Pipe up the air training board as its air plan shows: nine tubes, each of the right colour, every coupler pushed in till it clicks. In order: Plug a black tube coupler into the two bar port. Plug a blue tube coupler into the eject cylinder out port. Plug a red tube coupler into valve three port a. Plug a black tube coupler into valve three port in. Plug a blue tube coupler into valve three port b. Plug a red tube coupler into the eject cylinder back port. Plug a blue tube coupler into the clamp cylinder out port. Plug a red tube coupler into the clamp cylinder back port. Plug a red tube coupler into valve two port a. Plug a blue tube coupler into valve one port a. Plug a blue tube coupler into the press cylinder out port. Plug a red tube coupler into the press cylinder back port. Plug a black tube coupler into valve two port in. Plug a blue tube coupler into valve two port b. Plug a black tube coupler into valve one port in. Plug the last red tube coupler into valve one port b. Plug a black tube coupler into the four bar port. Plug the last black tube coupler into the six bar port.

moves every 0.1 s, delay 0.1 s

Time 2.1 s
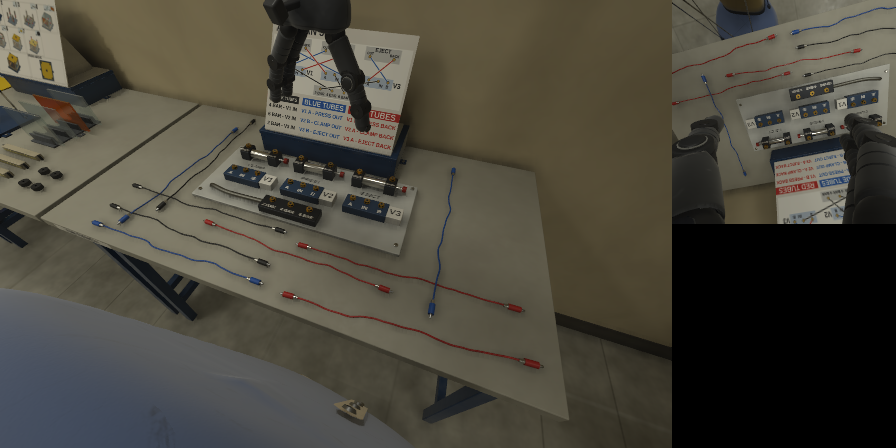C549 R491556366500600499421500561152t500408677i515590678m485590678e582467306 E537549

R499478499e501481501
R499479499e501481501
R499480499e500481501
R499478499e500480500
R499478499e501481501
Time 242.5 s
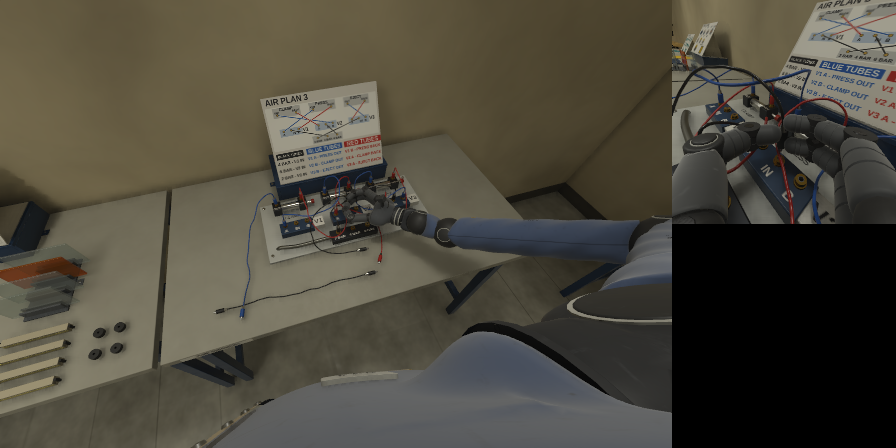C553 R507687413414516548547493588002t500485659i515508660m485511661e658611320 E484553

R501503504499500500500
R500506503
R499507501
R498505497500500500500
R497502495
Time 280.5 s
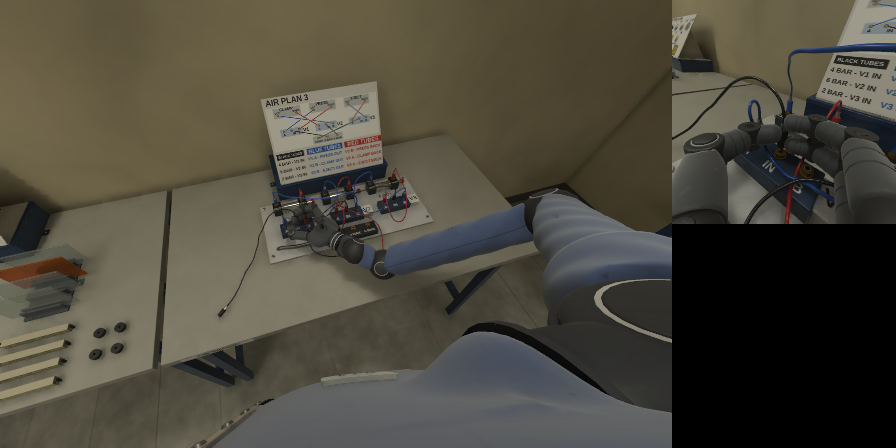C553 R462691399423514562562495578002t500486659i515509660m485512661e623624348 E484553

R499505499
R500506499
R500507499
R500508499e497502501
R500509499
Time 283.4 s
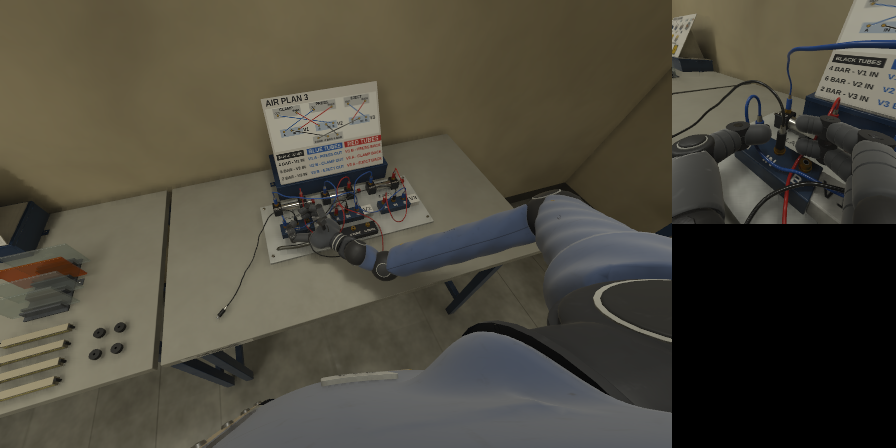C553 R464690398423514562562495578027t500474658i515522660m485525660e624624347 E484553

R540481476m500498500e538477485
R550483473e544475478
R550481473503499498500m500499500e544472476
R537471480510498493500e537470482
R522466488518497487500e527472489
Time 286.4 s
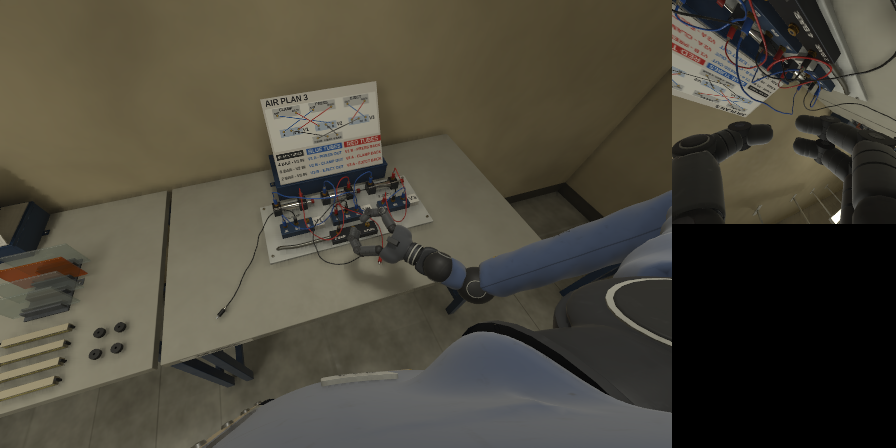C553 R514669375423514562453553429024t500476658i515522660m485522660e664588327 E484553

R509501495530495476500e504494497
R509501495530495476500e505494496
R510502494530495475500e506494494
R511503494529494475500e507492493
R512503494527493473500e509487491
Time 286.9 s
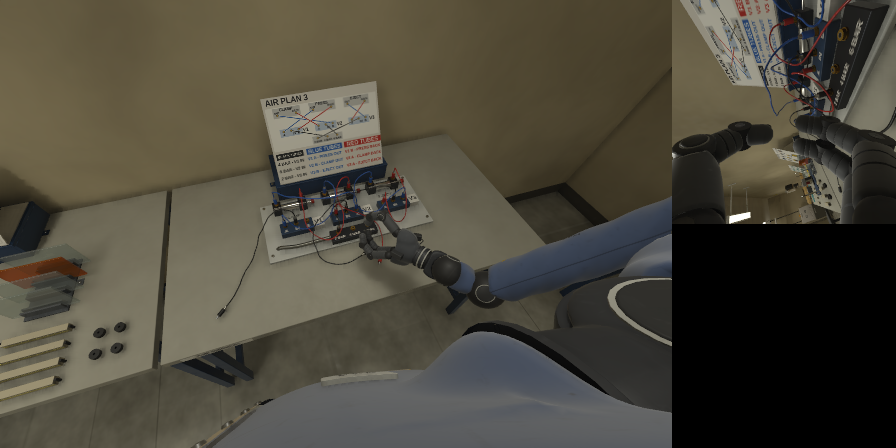C553 R520671372423514562494596471024t500476658i515522660m485522660e666586325 E484553

R512504494522492471500e514478487
R512504494515491469500e518468483
R511506494504490470500
R510506494495490471500
R508506495489493475500
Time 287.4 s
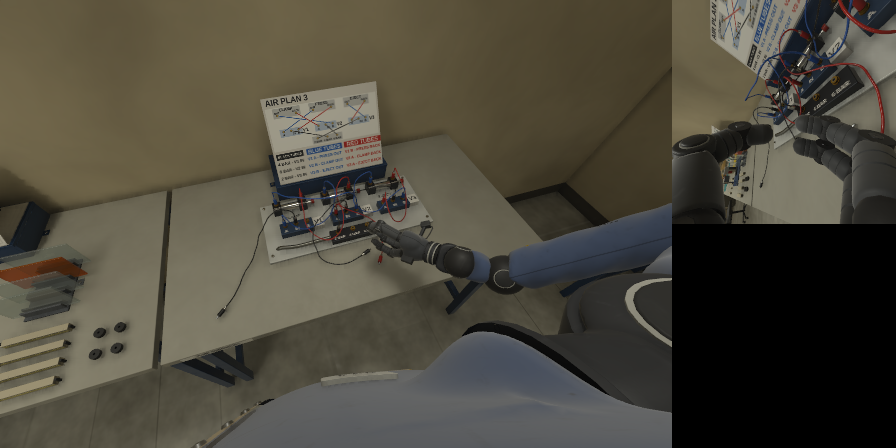C553 R527675370426539555548588501024t500476658i515522660m485522660e673573319 E484553

R507506497486495479500
R505505498485496482500
R504505499484497482500
R504507499483497481500
R503507500484497481500
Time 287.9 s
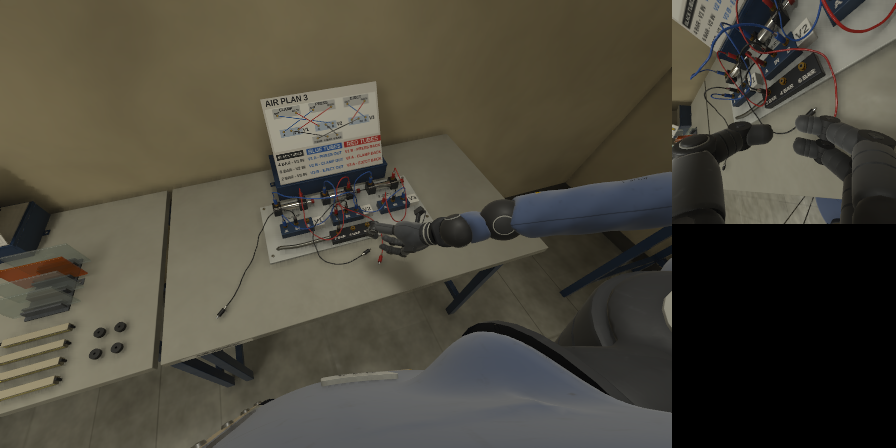C553 R531680368443575535576564488024t500476658i515522660m485522660e675563317 E484553

R502506500484498481500e469489550
R501508499483498480500e460492558
R501510501482497478500e453501561
R501512500482497477500e446505562
R501514500483498478500e440503560
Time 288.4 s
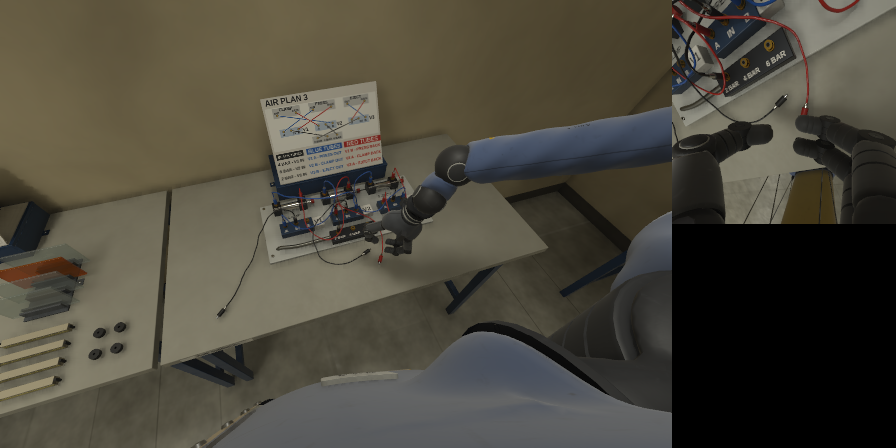C553 R534686367472596507594528479024t500476658i515522660m485522660e659560342 E484553

R500516500483498479500e437504556
R501521499486498483500e447506543
R501526498492499488500
R501526497496500493500
R500520497
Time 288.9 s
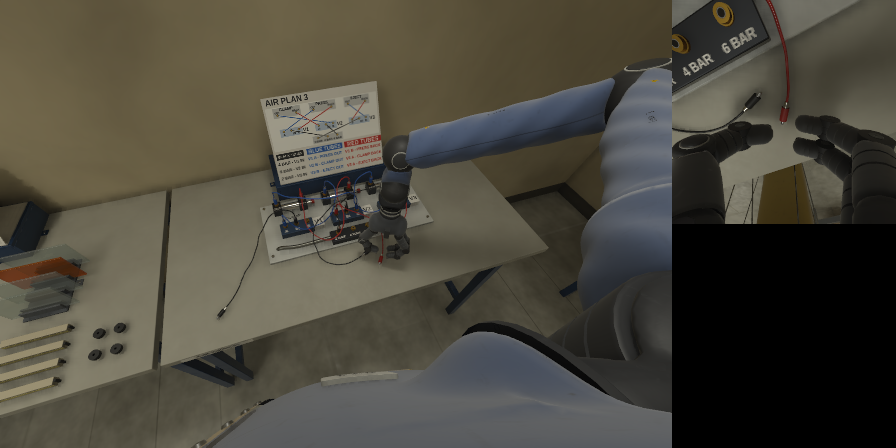C553 R536698366501599484598496480024t500476658i515522660m485522660e633563365 E484553

R500511498
R499503499
hold
hold
hold
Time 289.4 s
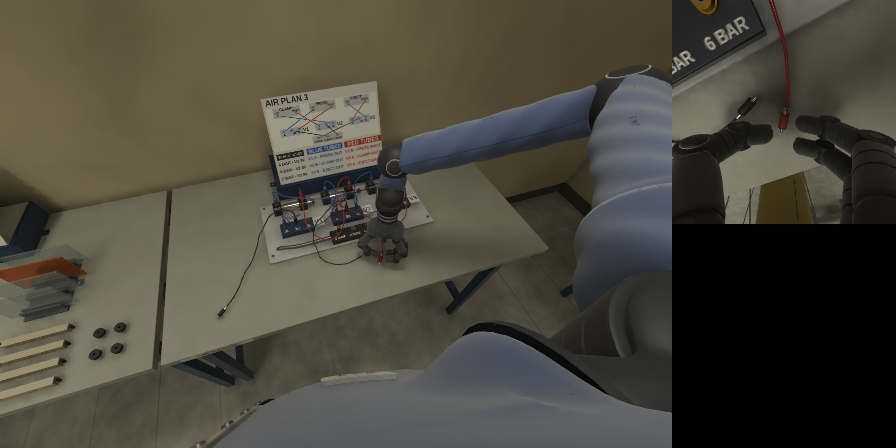C553 R536703366502599483598495480024t500476658i515522660m485522660e629567368 E484553

R500500500500500501500
R501502501501500502500
R501503501501499503500
R501503502501499504500
R501502503501500504500
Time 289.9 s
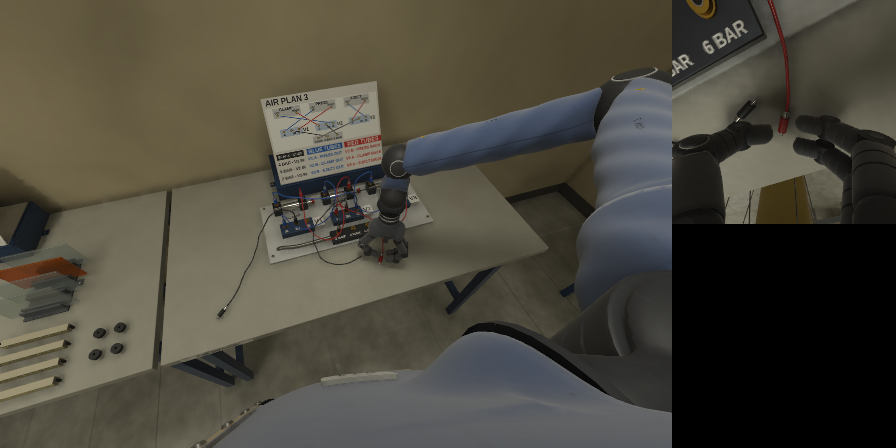C553 R537704367499599484598498481024t500476658i515522660m485522660e631567366 E484553

R500502503502500504500
R501503502502500504500
R500503501501500504500
R500503500
R500504499
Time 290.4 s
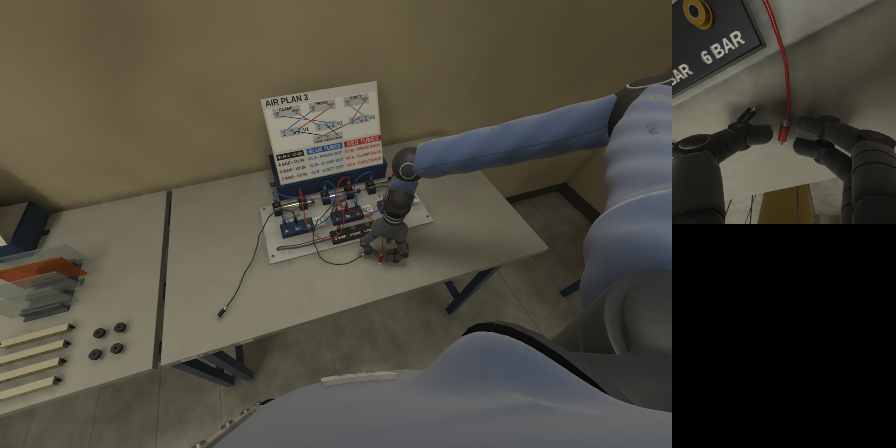C553 R537707369492599486598505481024t500476658i515522660m485522660e637569362 E484553

R500505499
R499504499
R499504499
R499504499i500501500
R500498499t500500501
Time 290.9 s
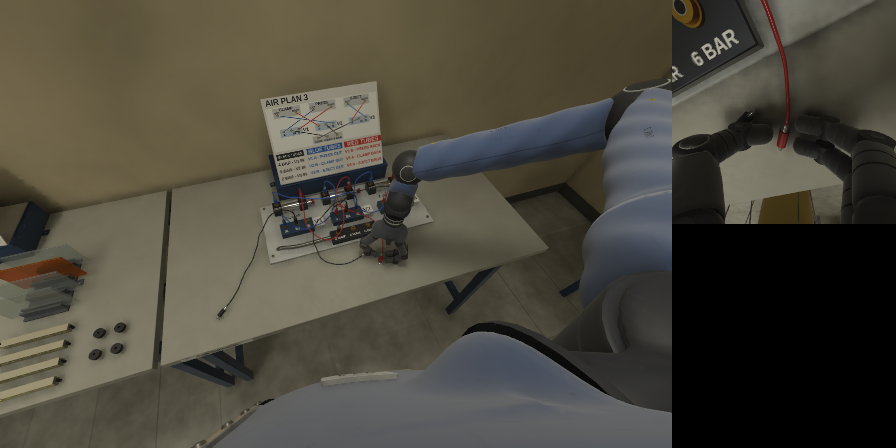C553 R537709369491599486598506481024t500476658i515521659m485522660e637570362 E484553

hold
Ri500501501
hold
hold
hold
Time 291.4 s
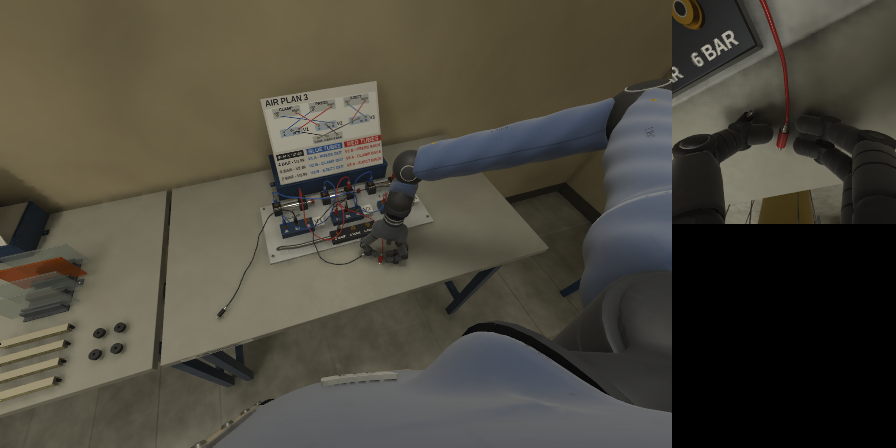C553 R537709369491599486598506481024t500476659i515523660m485522660e637570362 E484553

hold
hold
R499498498i500500501
R499498497
hold
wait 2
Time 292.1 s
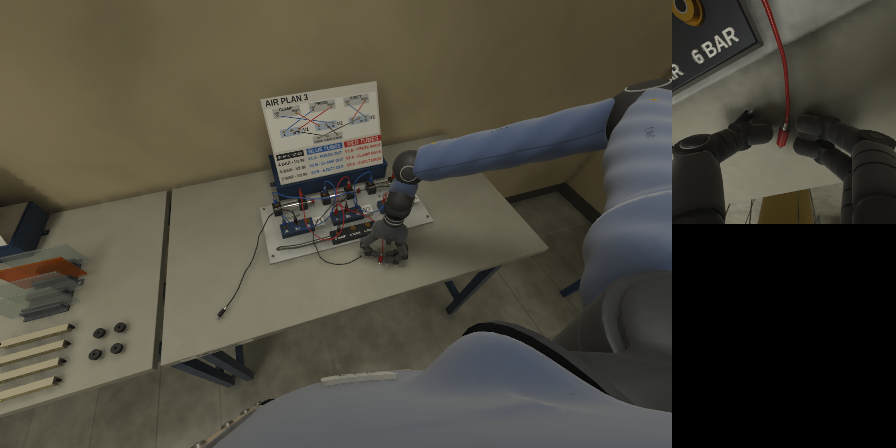C553 R537709368492599486598506481024t500476659i515522660m485522660e637570362 E484553

Rt500505500i500495500m500495500
hold
Rt500505500i500495500m500495500
Rt500503500i500495500m500495500
Rt500503500i500495500m500495500
Rt500503500i500495500m500495500
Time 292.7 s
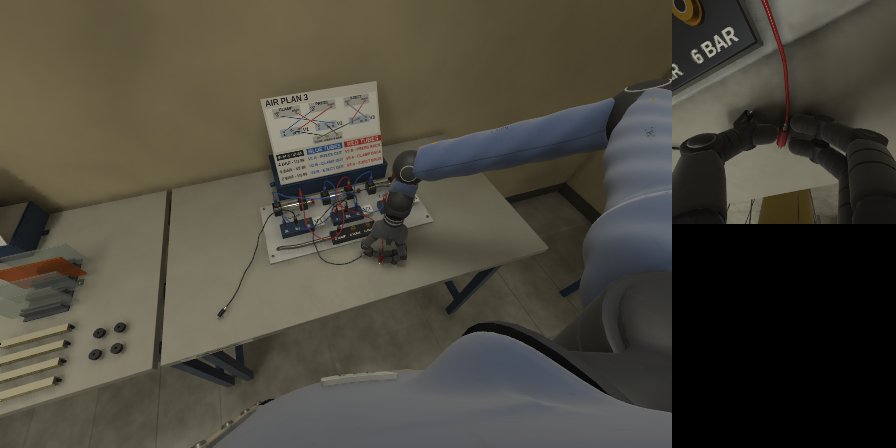C553 R537709368492599486598506481012t500482659i515516660m485516660e637570362 E484553

Rt500504500i500494500m500495500
Rt500504500i500494500m500495500
Rt500500499i500494499m500499500
R499500498t500503498i500497498m500497498
Rt500509495i500493496m500493496
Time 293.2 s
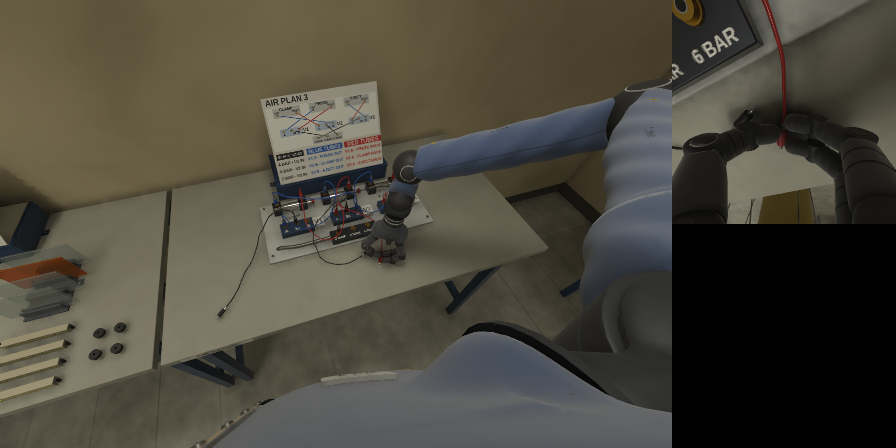C553 R537709368491599486598506481004t500484659i515509661m485512661e637570362 E484553

R499500499t500514492i500490494m500489494
Rt500515491i500489493m500487493
R500501499
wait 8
R499499499
hold
hold
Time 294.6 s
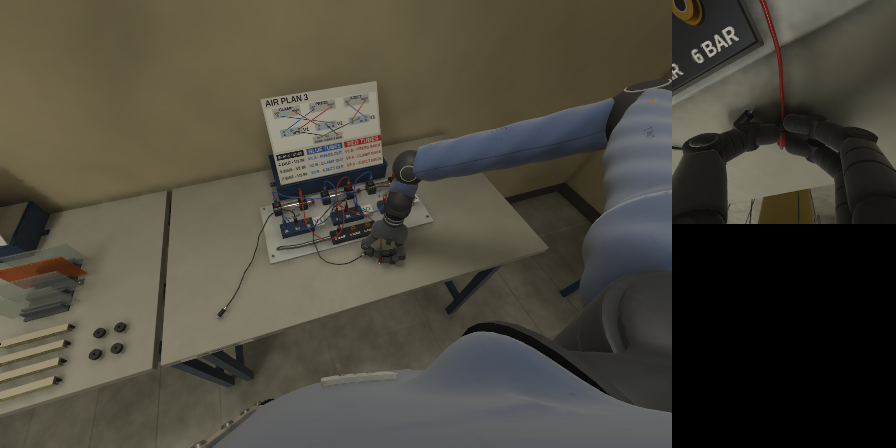C553 R537709368491599486598506481003t500484659i515508660m485512661e637570362 E484553

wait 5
Ri500490494m500487493
Rt500509494i500496496m500493496
Rt500499498i500507499m500504499
Rt500492500i500513500m500510500
R499498499t500490501i500514501m500511500
Rt500492501i500509501m500508500
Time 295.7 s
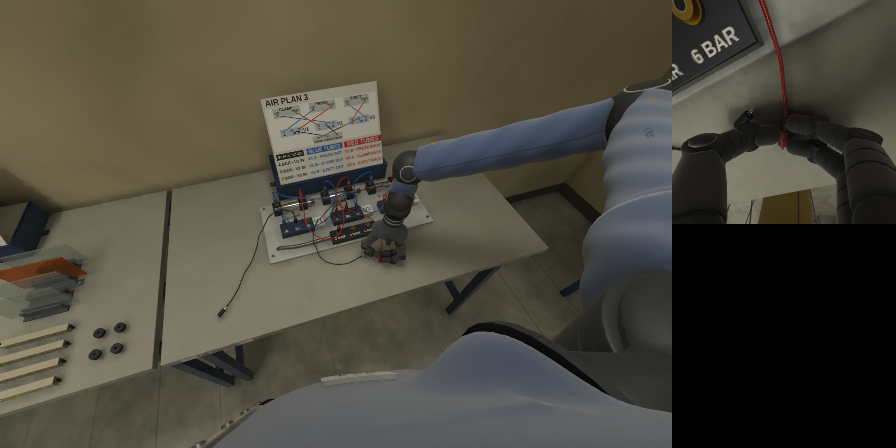C553 R537709368492599486598506481009t500483658i515514659m485516660e637570362 E484553

Rt500497500m500503500
hold
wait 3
R500499498
hold
R500499500
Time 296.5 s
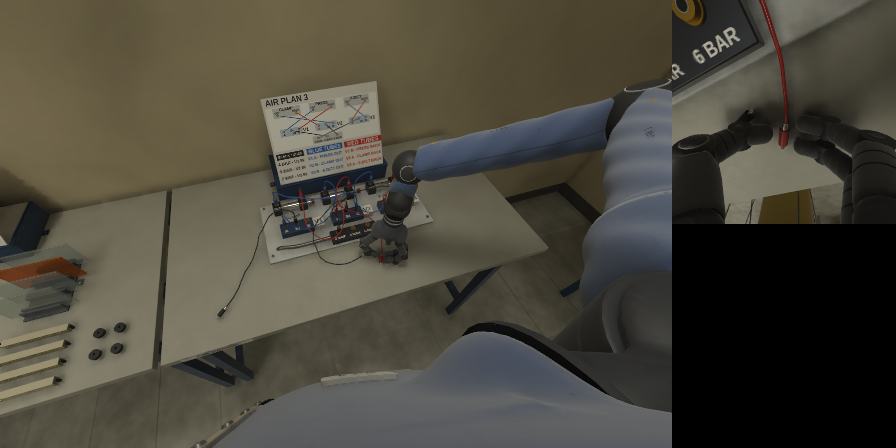C553 R537709368492599486598506481025t500475659i515523660m485523660e637570362 E484553

hold
hold
Rt500503500i500499500m500499500
Rt500507500i500495500m500495500
hold
Ri500495500m500495500
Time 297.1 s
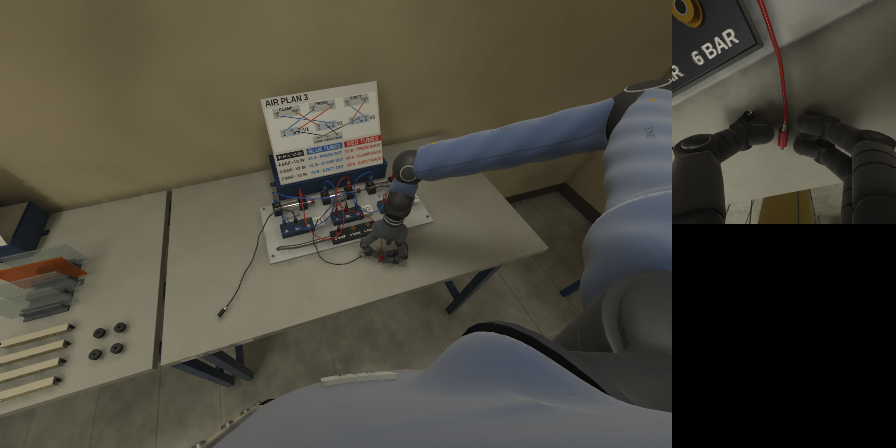C553 R537709369492599486598506481021t500478659i515521660m485522660e637570362 E484553

Rt500503500i500495500m500495500
Ri500495500m500495500
Rt500503500i500495500m500495500
Rt500503500i500495500m500495500
Rt500504500i500495500m500495500
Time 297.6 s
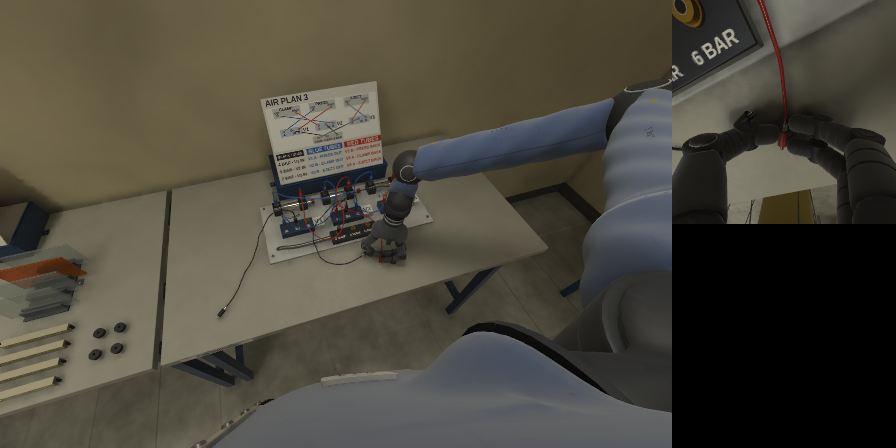C553 R537709369492599486598506481007t500484659i515514660m485514660e637570362 E484553

Rt500499500i500495500m500500499
R499500499i500494500m500500499
Rt500504497i500497498m500496498
R500500499
hold
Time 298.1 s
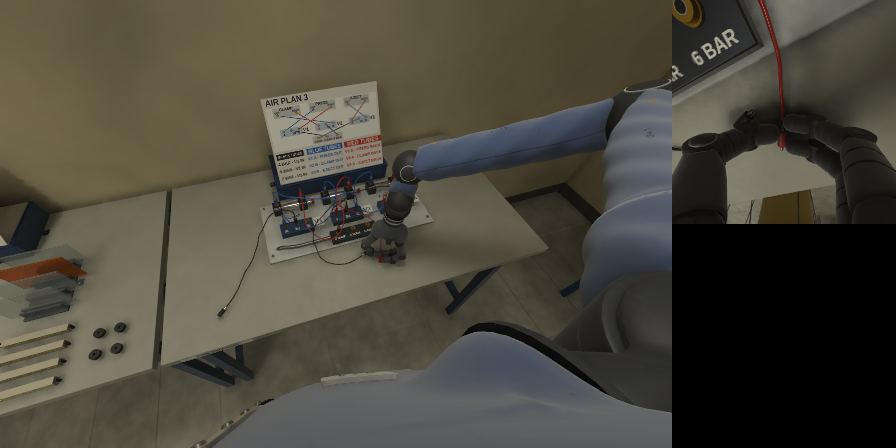C553 R537709369492599486598506481004t500484659i515508661m485512660e637570362 E484553

R499501499m500496498
Rt500505498m500495498
R500500499t500506498i500497499
hold
hold
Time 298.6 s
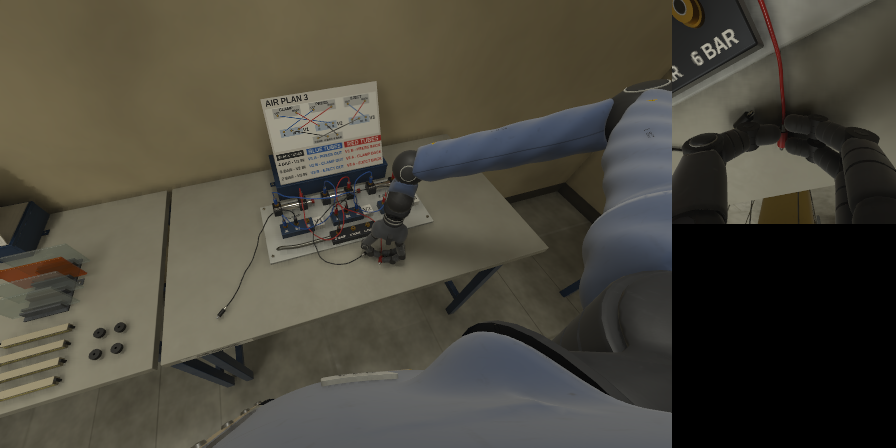C553 R537709369491599486598506481004t500485659i515509660m485512661e637570362 E484553

R500501499t500507497i500496498m500493497
hold
Rt500508496i500495497
hold
Rt500509495m500492496
hold
R499499499t500510495i500494497m500491496
R499492499
R499482499
R497469500501503500500t500511493i500492495m500489494
R494458501501509500500
R492455501502518501500
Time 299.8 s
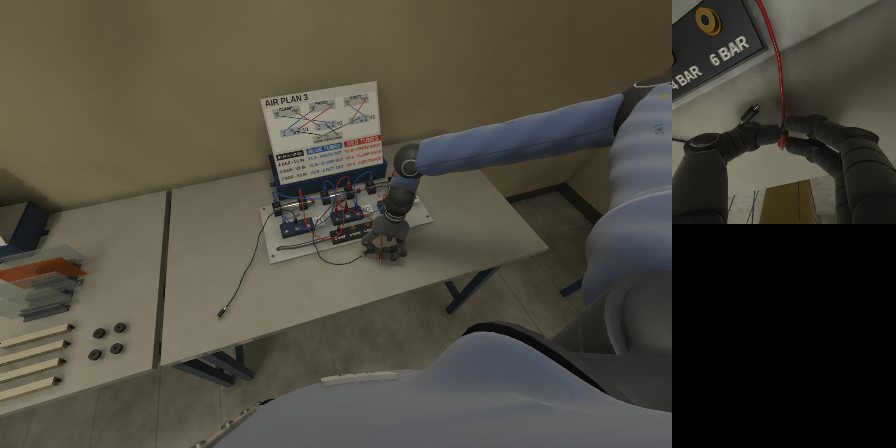C553 R537702369491599487598506479003t500485659i515509660m485513661e639567360 E484553

R491457502503529502500t500513493i500491495m500488494e518483487
R491463502502535503500
R490468503502537504500t500513491i500490494m500487493
R490474502501537505500
R490477503501537507500t500514491i500489494m500486493
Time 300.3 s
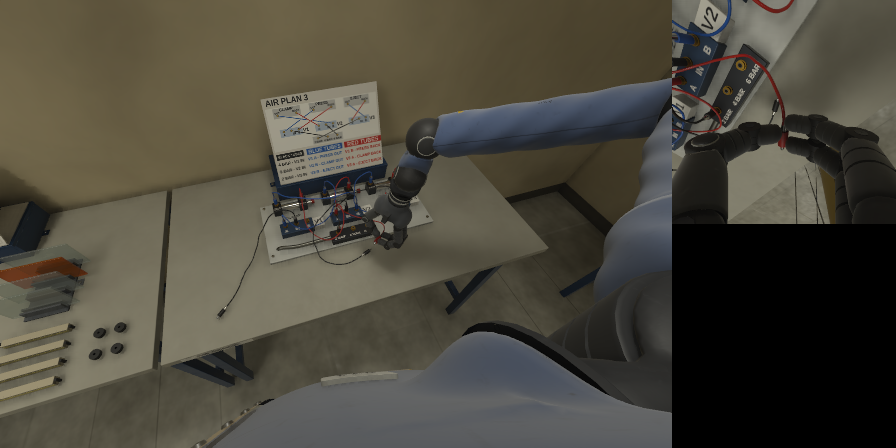C553 R532681371483598498573512432003t500486659i515510660m485513661e647560355 E484553

R490479503500537508500e518498484
R490479502500537509500e516497485
R489481502499536511500e514499484
R489483503498536512500e514499485
R488485504497535513500t500515490i500488493m500485492
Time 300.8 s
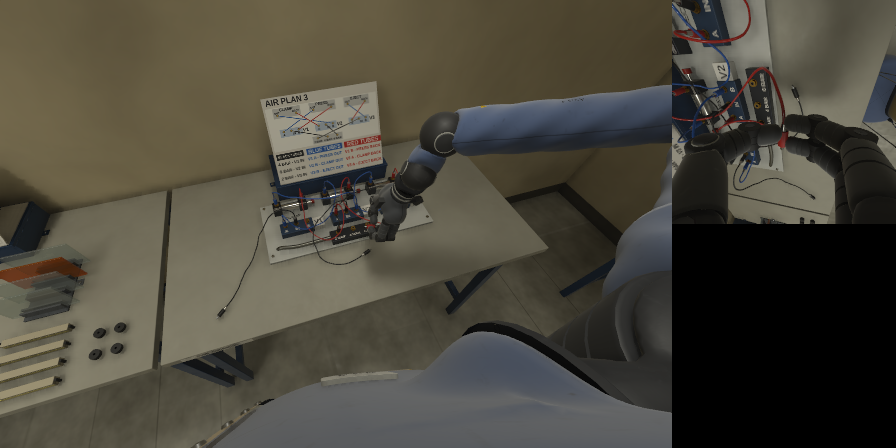C553 R526670374472595514509517402003t500486660i515509660m485513662e654559348 E484553

R488486504497534514500
R488487504496534515500
R487488504495534516500
R486489504495533517500
R486491504495532518500e509505489
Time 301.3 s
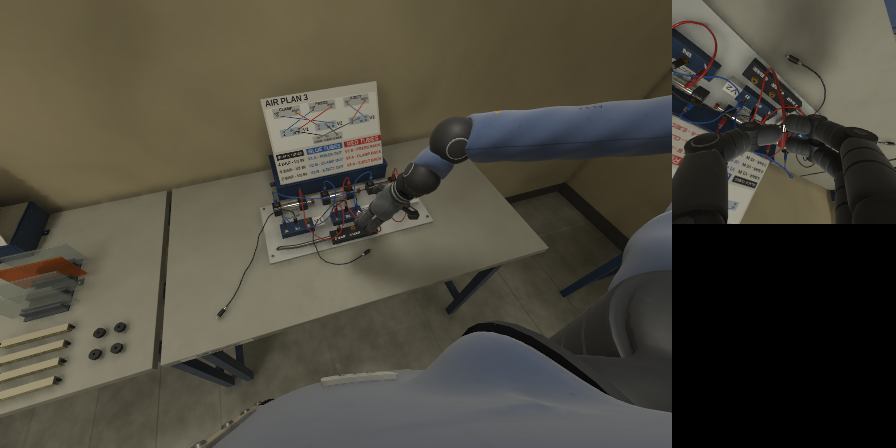C553 R520662377463588529443503418003t500486660i515509661m485513662e658561344 E484553

R486492505494532519500e509506490
R486492505493531521500e508507488
R486494504493529522500
R485494505492529522500
R485495505491528523500
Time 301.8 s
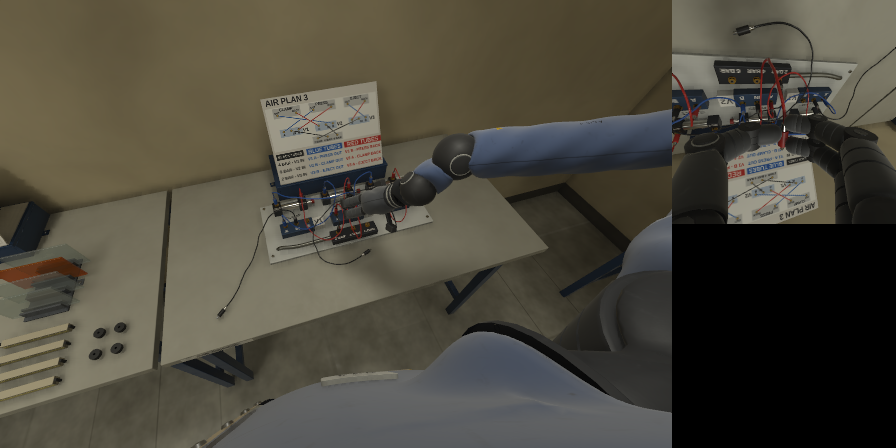C553 R512658381455578544412468465003t500486660i515509661m485513662e660564341 E484553

R484496506492527525500
R484497506492526525500
R484498505491525526500
R484499506490524528500e501519493
R484500506490523528500
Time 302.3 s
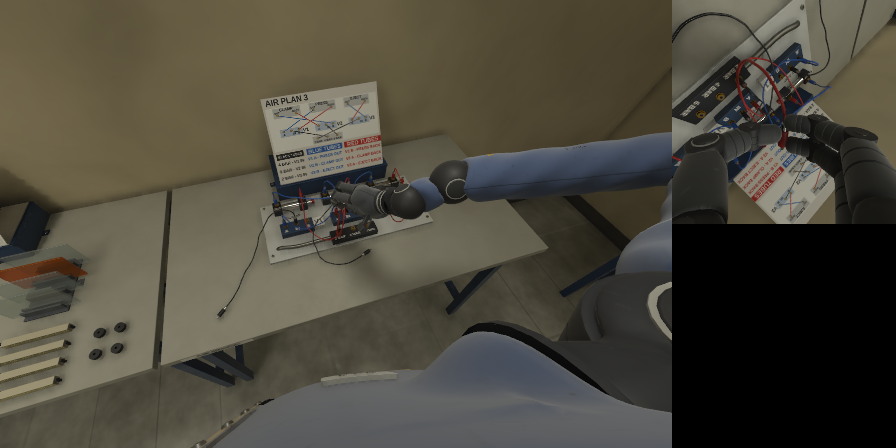C553 R503657385448565556432429518003t500486660i515509661m485513662e659574339 E484553

R483501506490522529500
R482502506489521530500
R483503507489520530500
R482504507489519531500e487534500
R481505508489518532500
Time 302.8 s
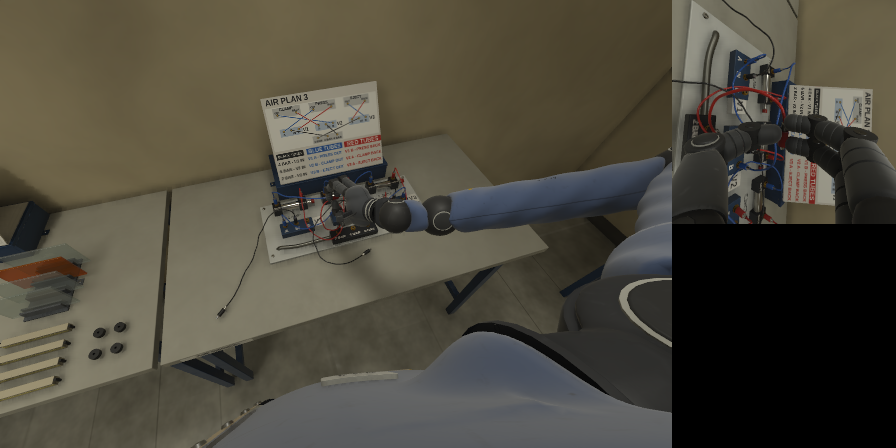C553 R494657390443550566491417555003t500486660i515509661m485513662e655588339 E484553

R480507508490517532500
R480510507489515532500
R479512508489514533500e478540499
R478515509489513533500e474541499
R478519509489511532500e473542496
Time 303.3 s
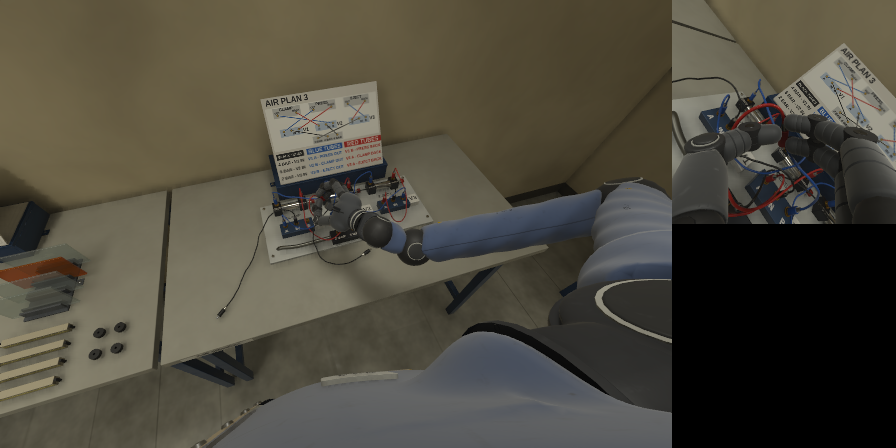C553 R484662395441531574554447565003t500486660i515509661m485513662e644609340 E484553

R479526509490509531500e473542494
R480531508491507527500e473539493
R483533505494505519500e476533493
R489532503497503510500e481524494
R493528501e488516496
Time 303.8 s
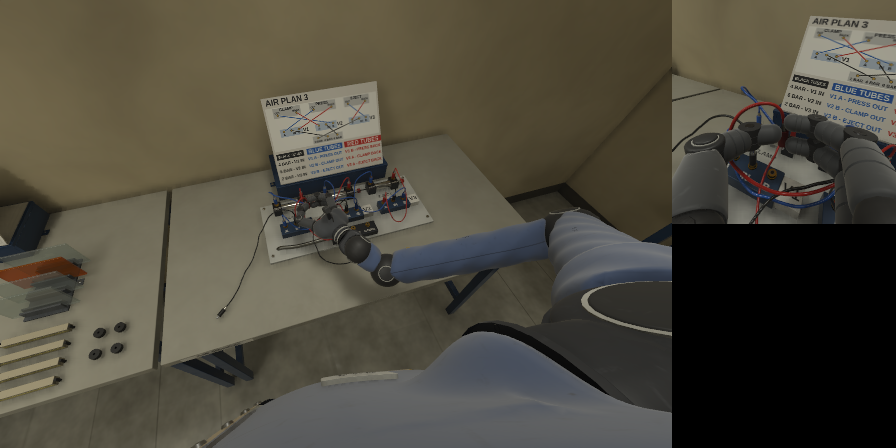C553 R474676401441516579579494561003t500486660i515509661m485513662e630630337 E484553

R496521500e493510497
R498512499e497505498
hold
hold
hold
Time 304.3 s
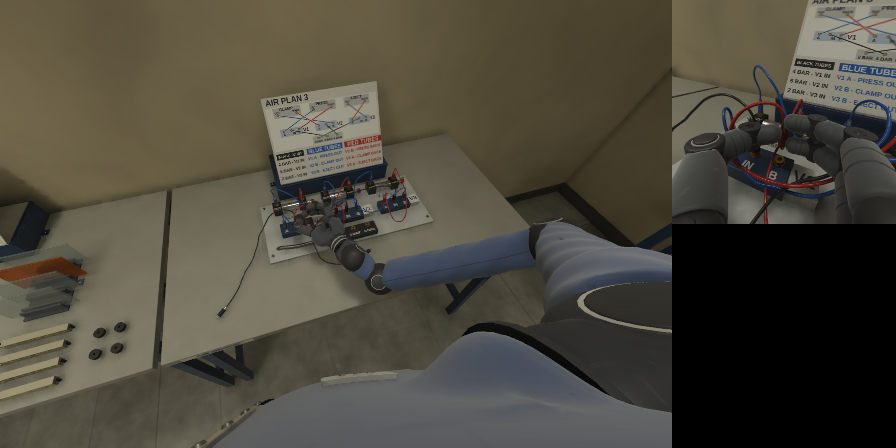C553 R472686401441514579580497560003t500486660i515509661m485513662e626635336 E484553

hold
hold
hold
R500499498
hold
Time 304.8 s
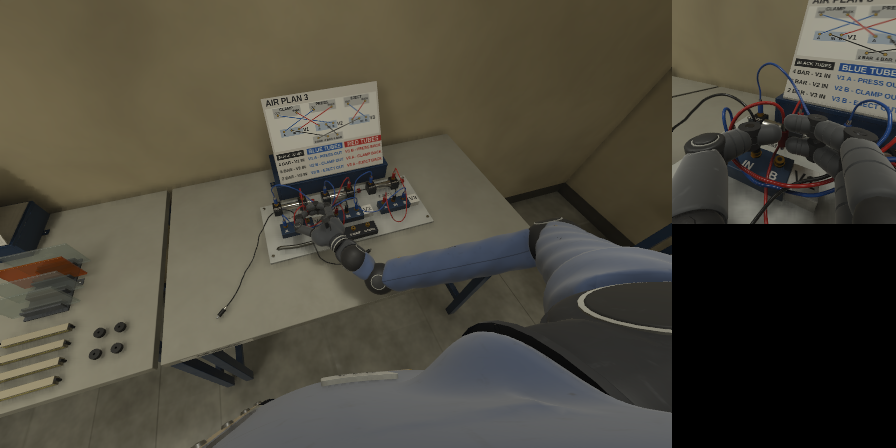C553 R472686402441515579580497560003t500486660i515509661m485513662e626635336 E484553

R499499499
hold
hold
hold
R499501499
R499503499499500500500
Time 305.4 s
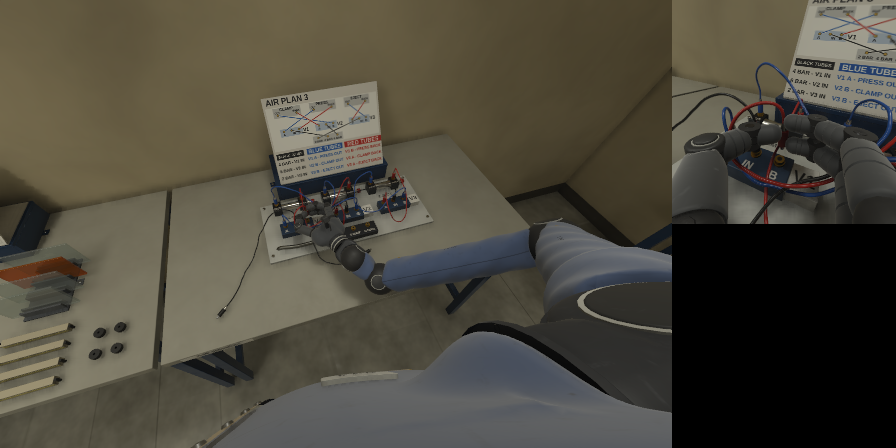C553 R472686401441515579580497560003t500486660i515509661m485513662e626635336 E484553

R499503499
R498503499498500499500
R498504499
R498503499499500499500
R498504499
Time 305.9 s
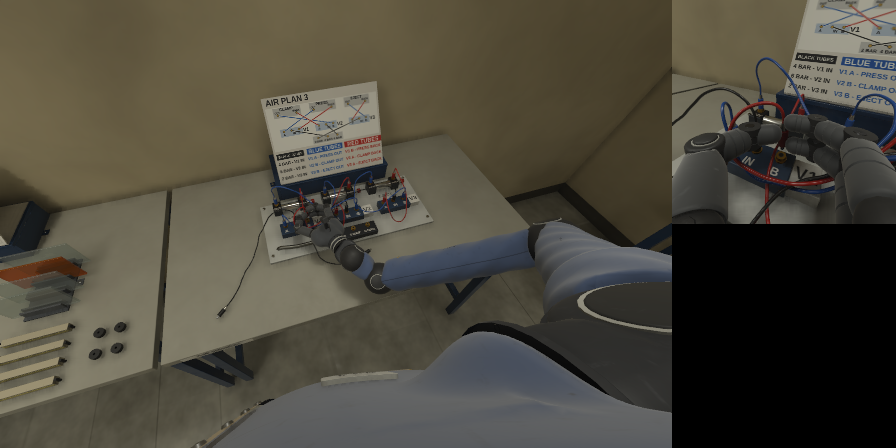C553 R472688402441517579580498560003t500486660i515509661m485513662e625635336 E484553

R499503499499500500500
R499504499
R499504499
R499504498
R499504498e499499502
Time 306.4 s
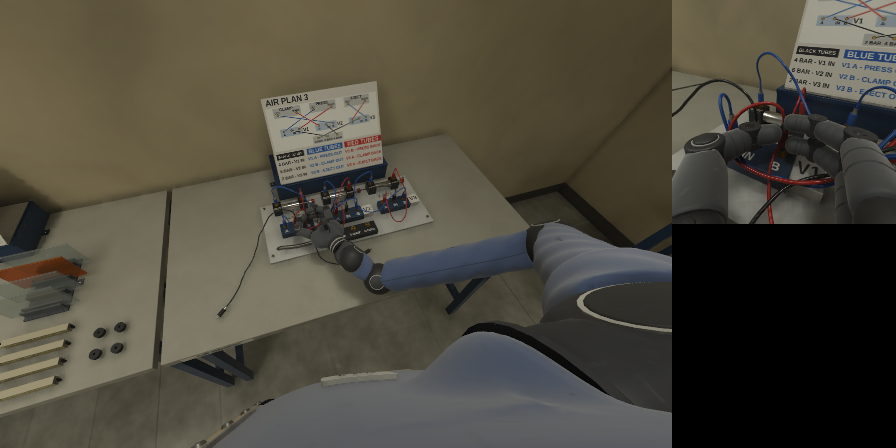C553 R471691402441518579580499560003t500486660i515509661m485513662e625636336 E484553

R499505498
R499505498
R499507498
R499508498
R499507498
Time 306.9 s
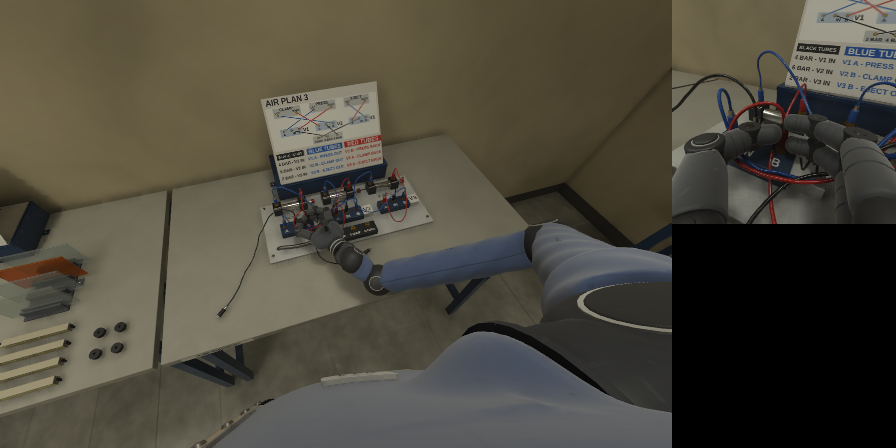C553 R471693402441518579580499560003t500486660i515509661m485513662e624637336 E484553

R499508499
R499499499500500500500
hold
hold
hold
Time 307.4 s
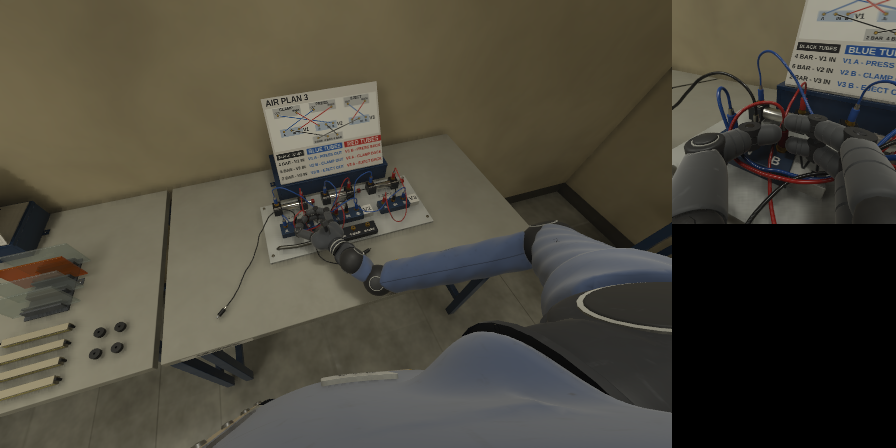C553 R471693402441518579580499560003t500486660i515509661m485513662e624637336 E484553

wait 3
Rt500511492i500493494m500489493
Rt500501497i500503497m500499496
Rt500492500i500512499m500508498
Rt500490500i500513500m500510499
Rt500489500m500510500
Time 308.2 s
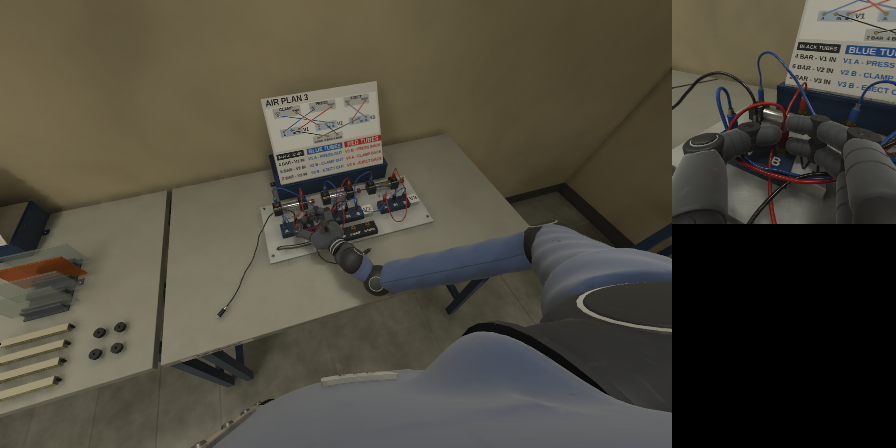C553 R471693402441518579580499560007t500485658i515513659m485514659e624637335 E484553

Rt500492500m500508501
Ri500501500m500505500
hold
R499499498500500499500m500502500
R499498498m500501500
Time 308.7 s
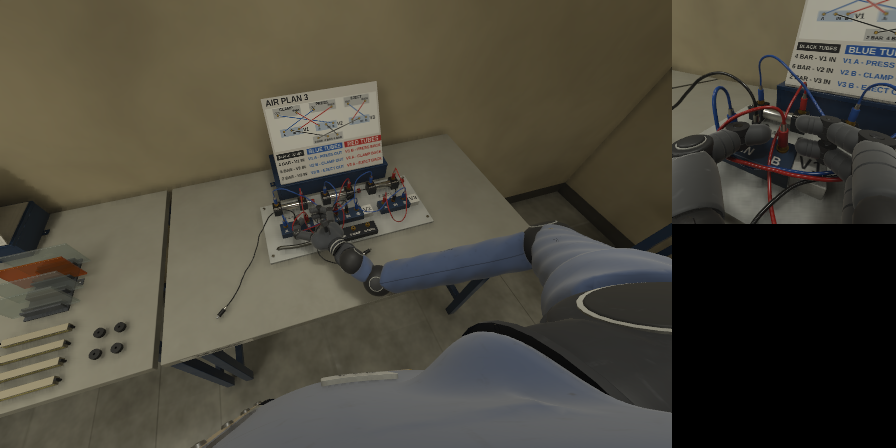C553 R471693402441518579580499560028t500473658i515523660m485525660e624637335 E484553

R501489497t500502500
R503479494t500505499i500497499m500498499
R510472484t500508497i500495498m500495498e517487498
R518471473t500508497i500495498m500494498e524485493
R526476462t500498501i500502501m500499501e529488484
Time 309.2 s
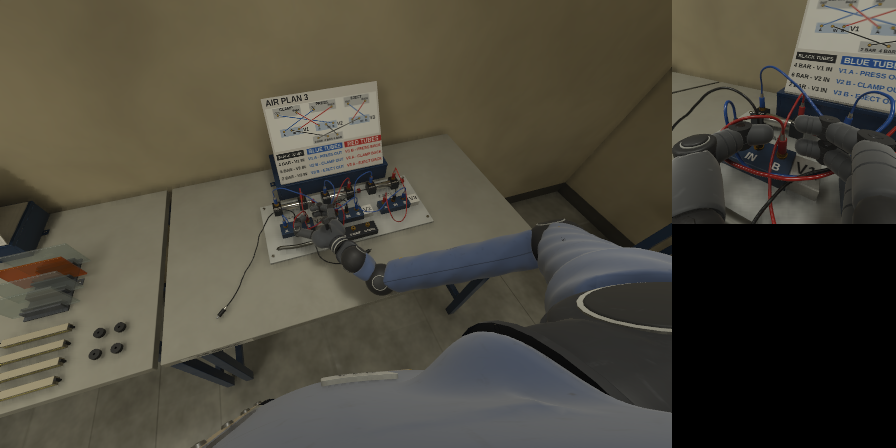C553 R474686398441519579580498560022t500478657i515520659m485524659e628634335 E484553

R533482453m500501502e533490477
R531479455504499495500e531487479
R523471463509497487500m500501501e526484485
R509471477514494478500e515486495
R497477486518492472500e505491503
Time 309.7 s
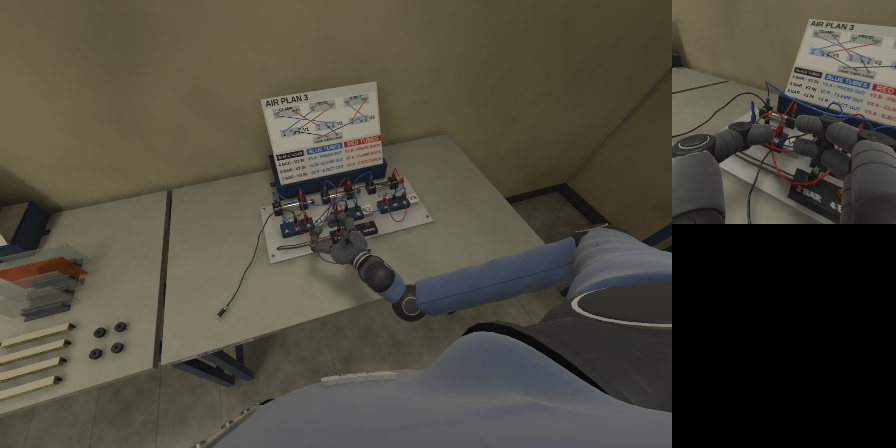C553 R489673378441520579578487561024t500476658i515522660m485522660e643627326 E484553

R489484491520491469500e497497507
R486490491520491468500e492502507
R486495489519490468500e491504506
R487497489519489468500e491503506
R487498490519489469500e492502507
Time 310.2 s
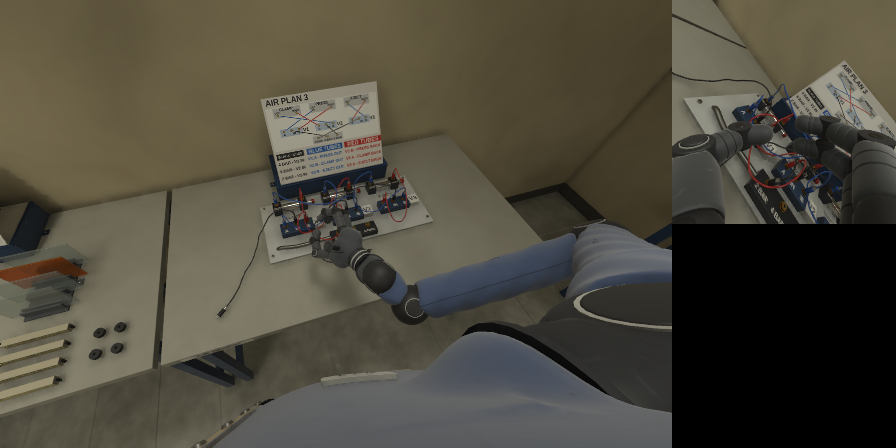C553 R485666372441526577542429557024t500476658i515522660m485522660e641627329 E484553

R488498491519488469500e491501507
R488499491519488468500e492501508
R489499491518487469500e491500508
R489499491518487470500e493500508
R489499491518486470500e492500508
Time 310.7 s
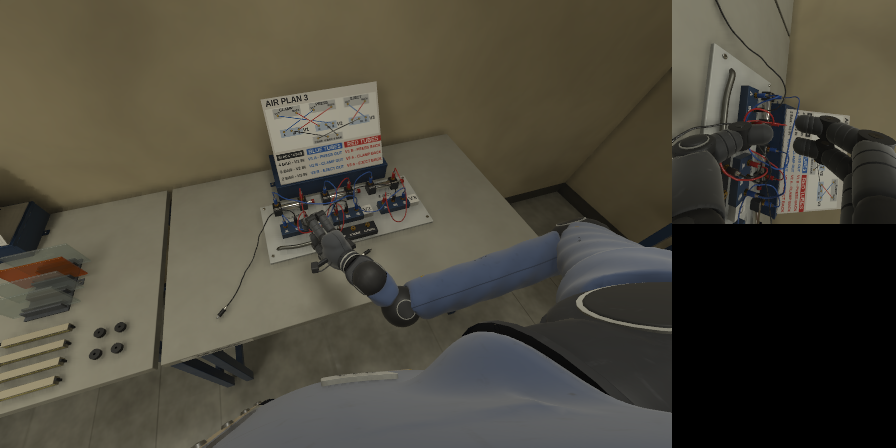C553 R479666367442534574481406528024t500476658i515522660m485522660e635630333 E484553

R489498492518485469500e492499509
R489498492517485469500e492498510
R489499492517484470500e491498510
R489499492517484471500e492498510
R489499492517483471500e491496512
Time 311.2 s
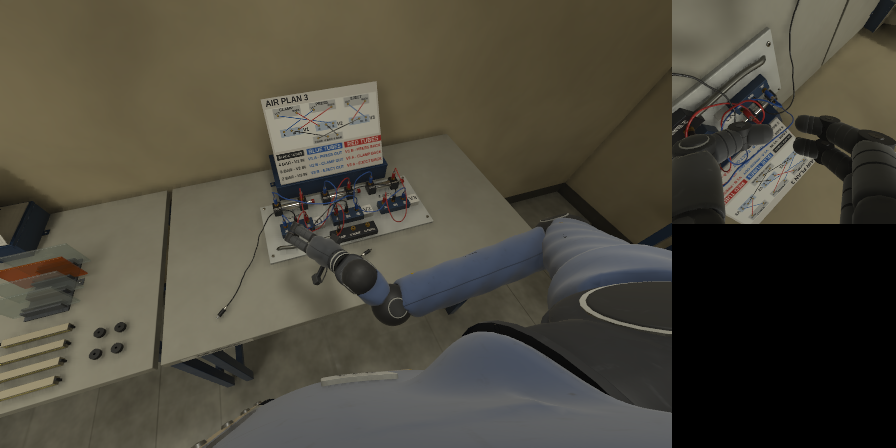C553 R473666363443542571430431485024t500476658i515522660m485522660e628632337 E484553

R489498491517482471500e491494513
R489499491517481471500e491493513
R489498491516481471500e490492515
R489498491516480471500e490489517
R489498492516479472500e491486519
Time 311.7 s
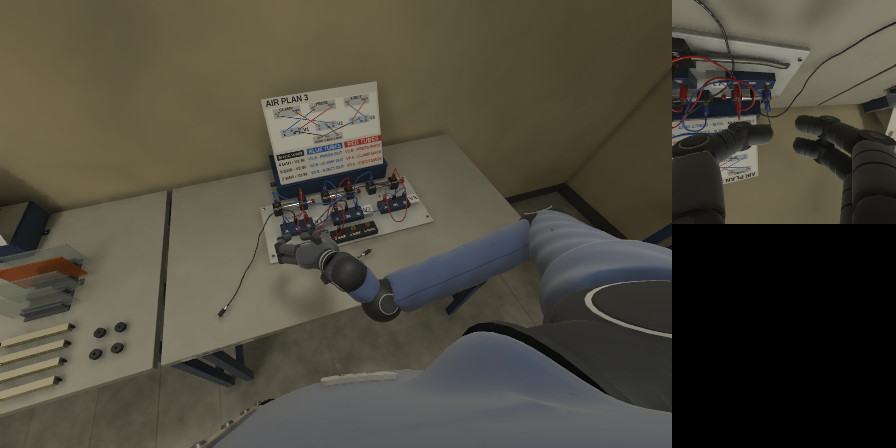C553 R468667360445551566419486443024t500476658i515522660m485522660e621632343 E484553

R489499491515478472500e492481521
R488499490514479473500e492474526
R490498491511483479500e496472524
R494498492506489487500e502475517
R496498492504492492500e506478511
